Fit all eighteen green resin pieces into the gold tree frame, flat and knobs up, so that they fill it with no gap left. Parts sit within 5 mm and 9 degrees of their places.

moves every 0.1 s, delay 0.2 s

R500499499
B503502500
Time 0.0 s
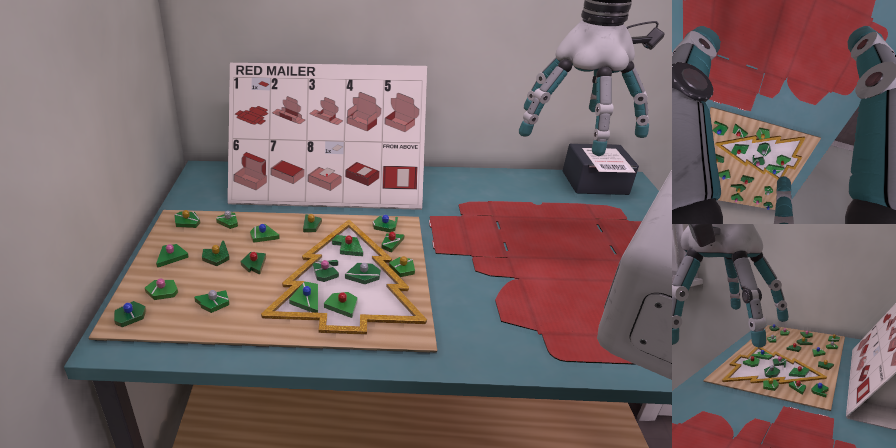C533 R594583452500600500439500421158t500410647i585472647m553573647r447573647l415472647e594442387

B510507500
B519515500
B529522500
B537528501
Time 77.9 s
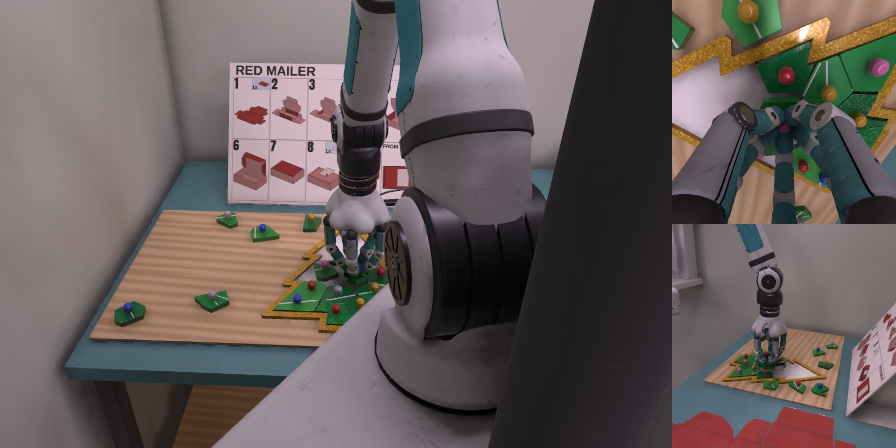C533 R509645443500600500427500432009t500487647i513496647m508510647r493510648l488496647e518494393

R503504497
R502502497
R501501499
hold
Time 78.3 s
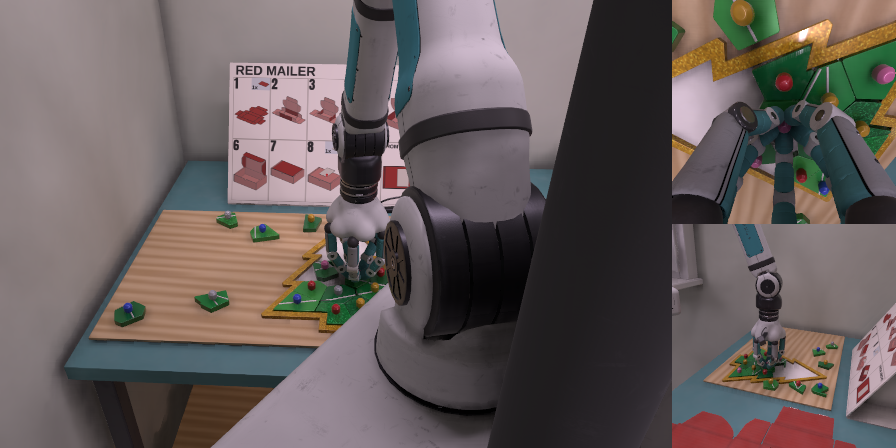C533 R510647443500600500427500432009t500487647i513496647m508510647r493510648l488496647e518495395

hold
Rt500504498i496501498m497497498r503495497l504502498
Rt500501499i498500499m499499499r501498499l502501499
Rt500499500i501500500m500501500r500501500l499500500
R500500499500499500500
Rt500499500i501500500m501501500r499501500
R500499499t500499500i501500500l499499500
R501497499t500497500i503499500m502503500r498503500l497499500
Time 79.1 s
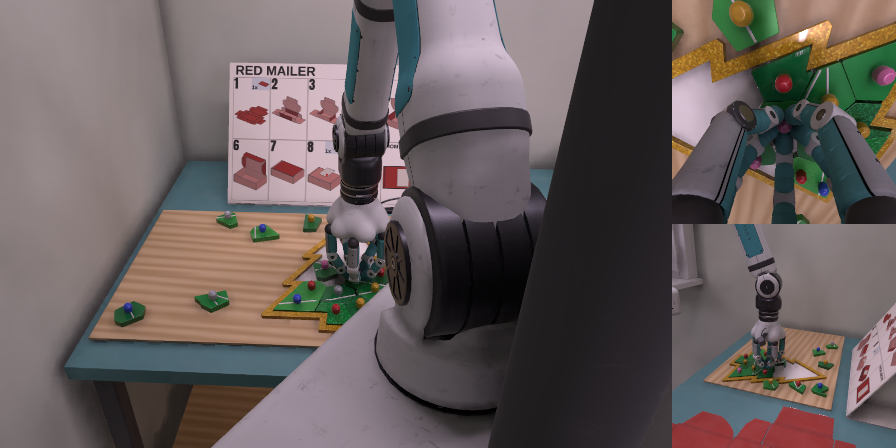C533 R510648442500600500427500431012t500486647i514495647m508511647r493511648l487496647e518495395

R501494500t500496499i504499499r496505499l495498499
R501487500r497504499l496499499
R499479499500501500500t500501500i499500500m500500499r499501500l499500500
R495470501t500498500i502499500m501502499r498502499l497499500
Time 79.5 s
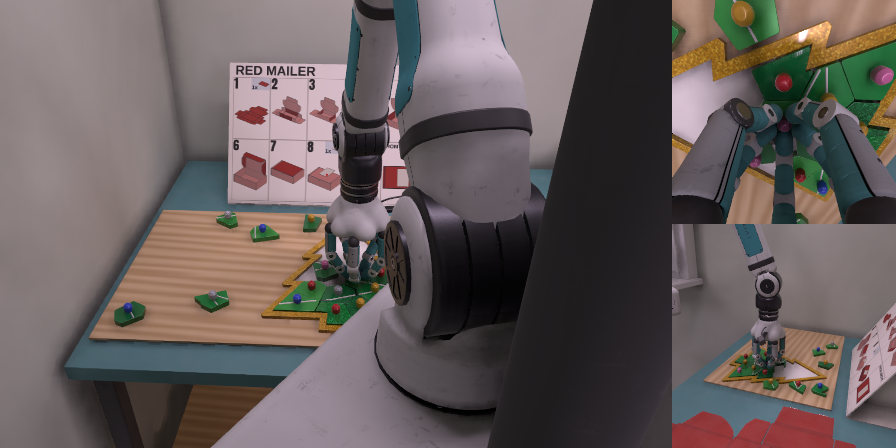C533 R510647443500600500427500431017t500483647i516495647m510513647r491513648l485495647e518495394

R490466503m502503499
R483474506t500497500m502503500r498502500
R478486509
R476498510
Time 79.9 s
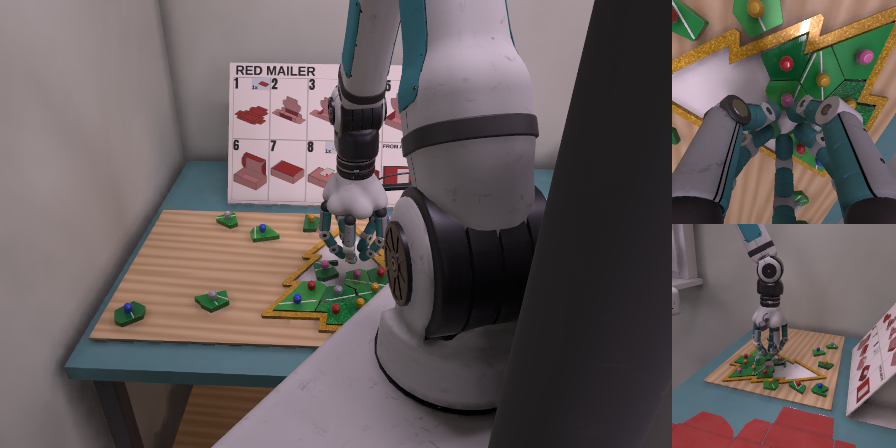C533 R507634444500600500427500432023t500481647i518494646m511515646r489516646l482494646e518488385

R476503509
R481498507
R487490505
R493491502
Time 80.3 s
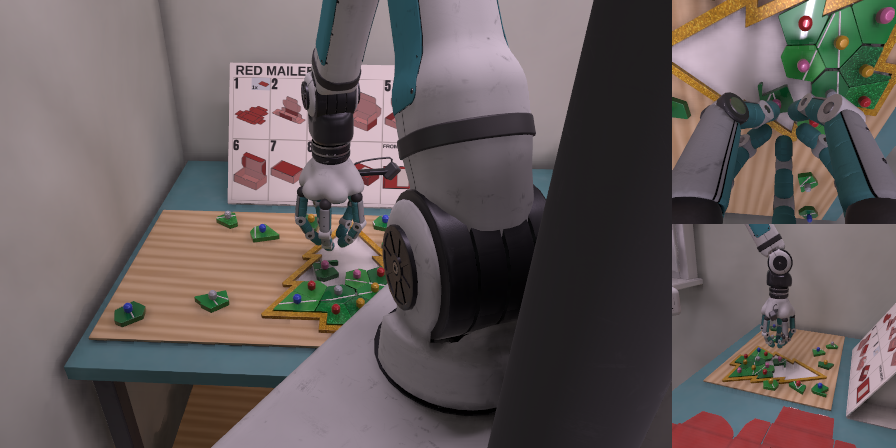C533 R496633448500600500427500432025t500480647i519494646m512516646r488517647l481494646e514490387

R498496500
hold
hold
hold
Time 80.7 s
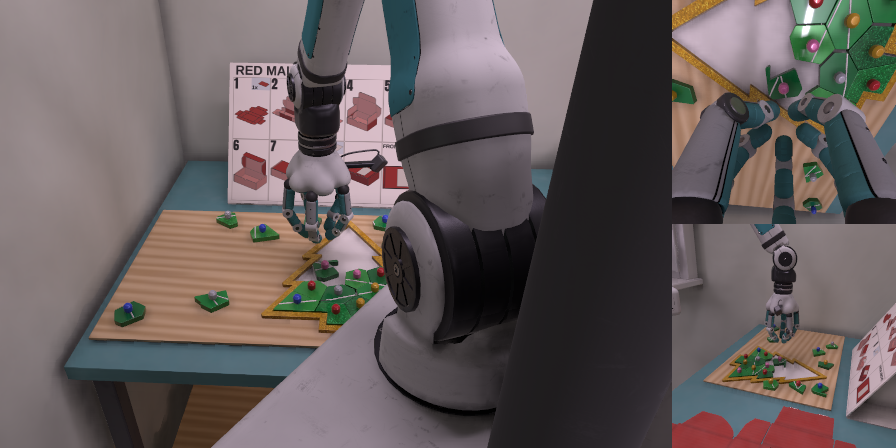C533 R494630449500600500427500432025t500480647i519494646m512516646r488517647l481494646e513490386

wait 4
R505514500
R507529500
R506535500
R504533500t500502500i499500500m499499500r502498499l501501500
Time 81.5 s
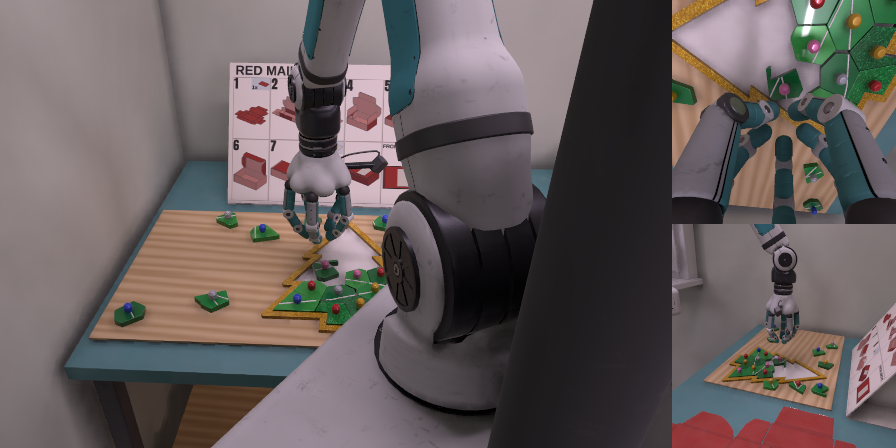C533 R495634449500600500427500432025t500480647i519494646m512516646r488517647l481494646e513493390

R502524499t500505500i496501500m497497500r504495499l504502500
R501514499t500505500
Rt500505500i496502500m497496500r503496500l505501500
R501501499t500505500i496502500m498496500r503496500l505501500
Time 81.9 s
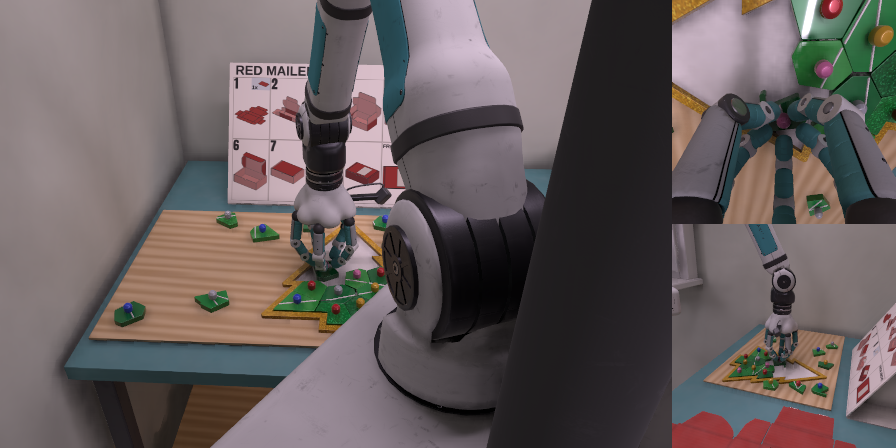C533 R496647449500600500427500432020t500483647i517494646m511515646r490514646l482495647e511498397

Rt500505500i496502500m498496500r503496500l505501500
Rt500505500i495501500m497496500r503496500l505502500
Rt500500499i495501500m499499500r500500499l506502500
Rt500504498i497501498m498497498r502496498l504501498
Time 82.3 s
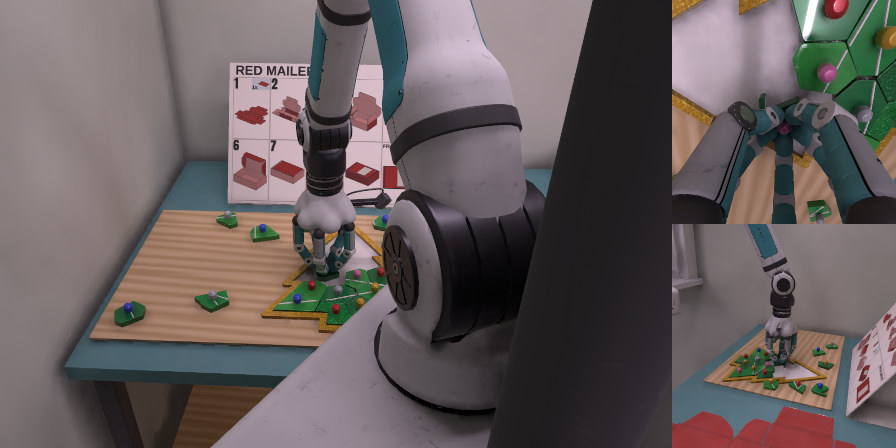C533 R496648449500600500427500432012t500487647i514496647m509512647r492511647l487496647e511499397

Rt500506497i494502496m496495496r504494496l506502496
R500499499t500506497i495502496
R500494499
R501486499
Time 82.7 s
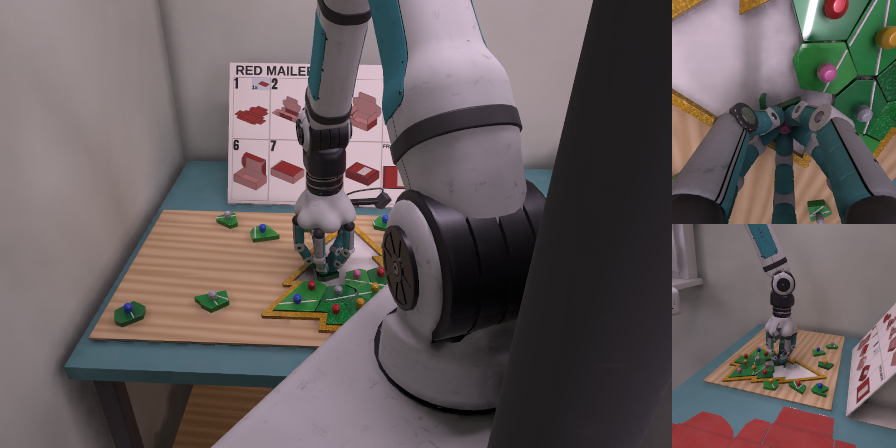C533 R496648449500600500427500432010t500488647i513496647m508511647r492511647l488496648e511499397

R503476500i495501497
R505469501
R512474503500501500500
R520484506500502500500
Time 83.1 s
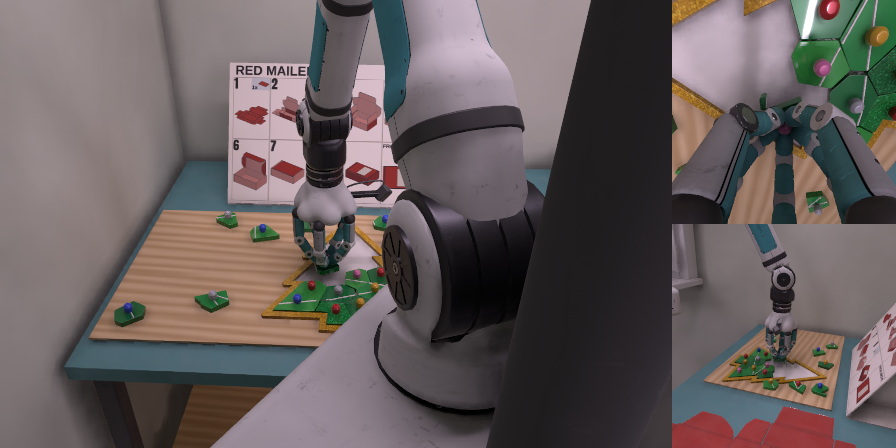C533 R496642449500600500427500432010t500488647i512496646m508511647r492511647l488496647e512495394

R528493509500503500500
R532498510500503500500
R530504509500503500500
R524509507500502500500
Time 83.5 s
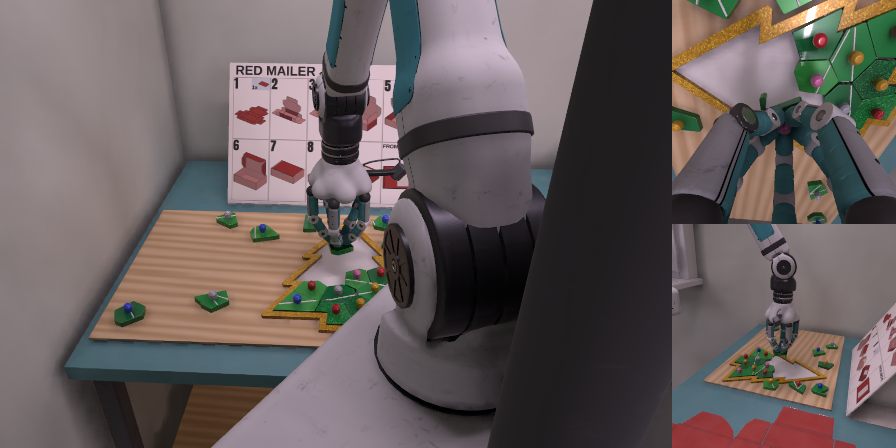C533 R504635452500600500425500434010t500488647i512496646m508511647r492511647l488496647e517492390

R515516504
R507521501500501499500
R502514500
hold
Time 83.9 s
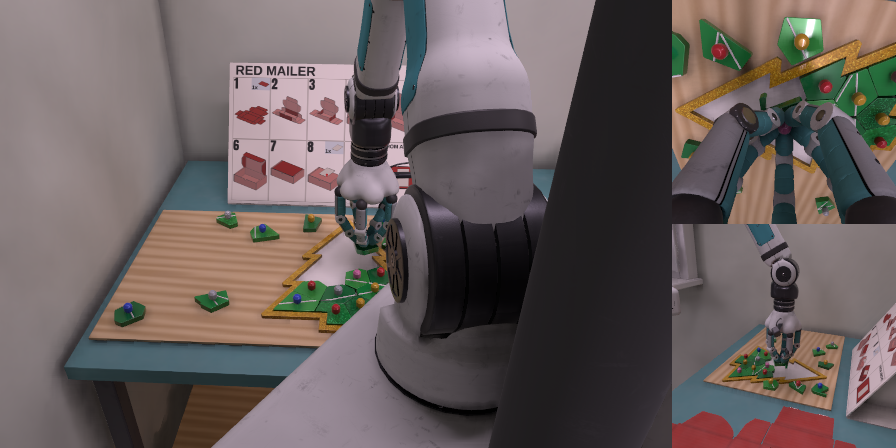C533 R515640455500600500423500436010t500488647i512496646m508511647r492511647l488496647e521496396

R500499499
hold
R500500499
R500503500
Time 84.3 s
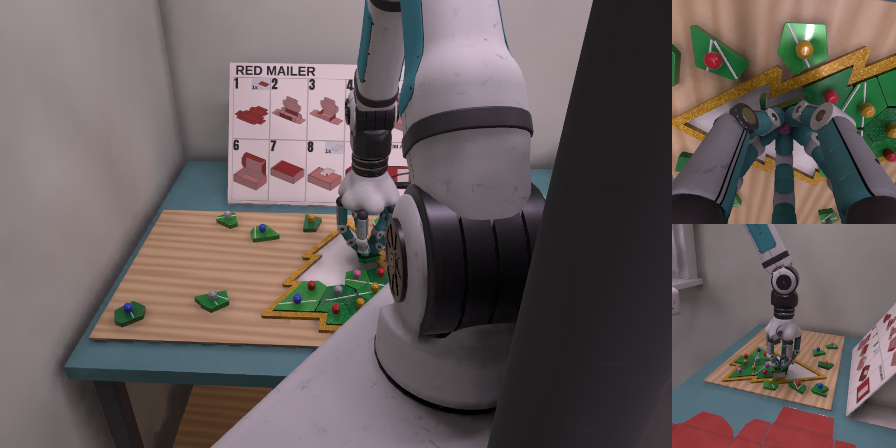C533 R515643455500600500423500436010t500488647i512496646m508511647r492511647l488496647e521497397

R500506501
R501508500
R501508499
R502506498t500504498m497495497l507502496
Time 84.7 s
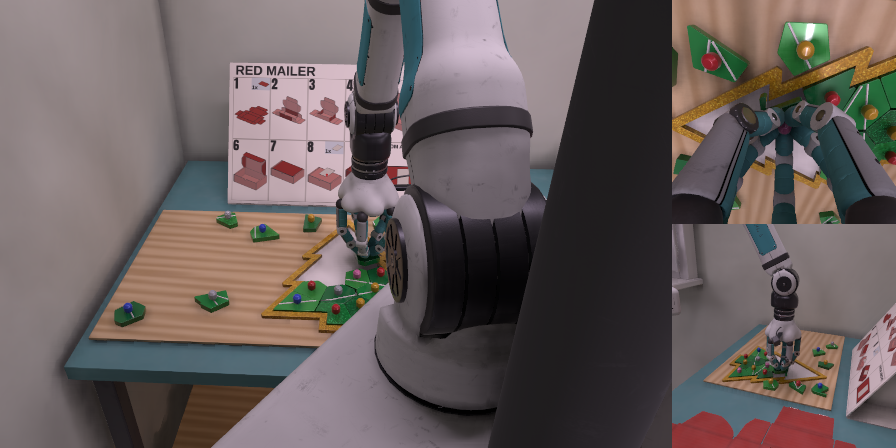C533 R515644456500600500423500436010t500488647i512496646m508511647r492511647l488496647e521498398

R503504498
R502502498
R501501499
hold
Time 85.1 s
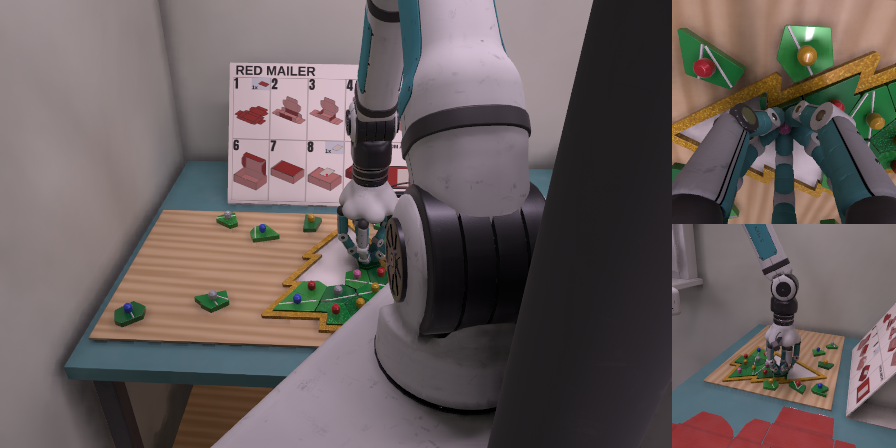C533 R515647455500600500423500436010t500488647i512496646m508511647r493511647l488496647e521499400

hold
Rt500503498i497501498m497496497r503496497l505501497
Rt500501499i499500499m499499499r501499499l502500499
Rt500499500i501500500m500501500r500501500l499500500
Rr499501500
Rt500499500i501500500m501501500l499500500
R500499499t500499500m501501500r499501500l499500500
R500497499t500497500i503499500m502503500r498502500l497499500
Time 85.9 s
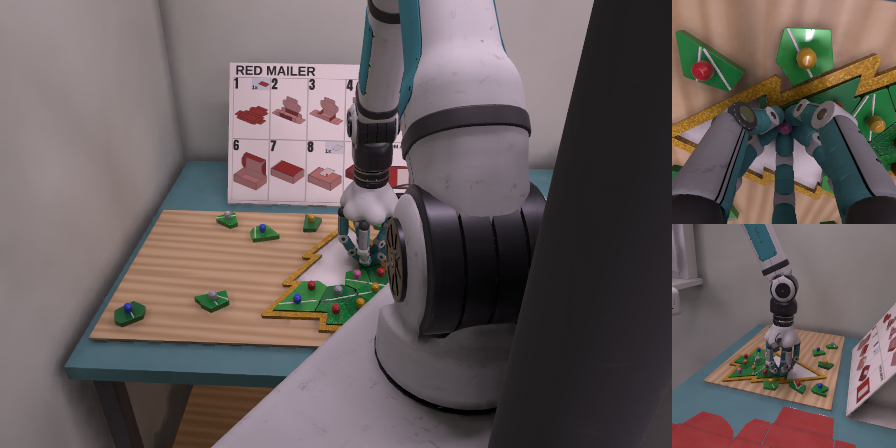C533 R515648455500600500423500437013t500486647i514496647m509512647r492512647l487496647e521499400

R500494499t500496500i504499500m502503500r497503500l496499500
R501487499i503499500r498502500
R500479498t500499500i500499500m499500500r499500500l499499500
R495470496t500497500i503499500m501502500r498502500l497499500
R488467494500501500500i502499500
